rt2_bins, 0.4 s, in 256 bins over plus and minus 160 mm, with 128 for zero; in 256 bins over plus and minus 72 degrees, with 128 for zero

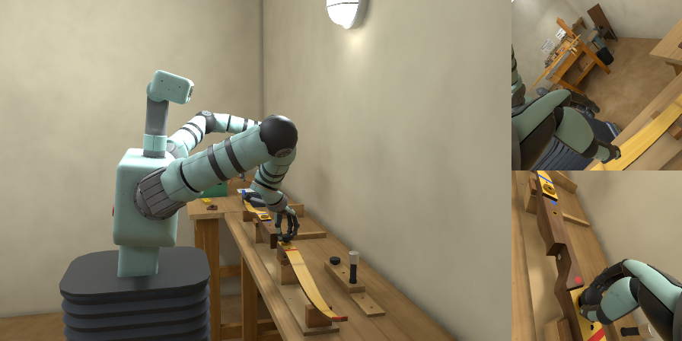R 415 -39 139, 0 0 -100, 83 56 -1, 27, tips 13 20 104, 18 59 105, 3 59 105. L 409 475 218, 1 0 -100, 100 -1 1, 58, tips 13 -4 105, 17 -74 105, 3 -75 106. Base. Camera 82 -1309 583, 19 97 -18, 98 -19 -1

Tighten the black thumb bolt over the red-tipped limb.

0 129 128 129 128 128 39 217 128 128 128 128 127 128 128 127 128 128 128 128 128 128 128 70 128 128 128 128 128 128 128 128 128 128 128 128
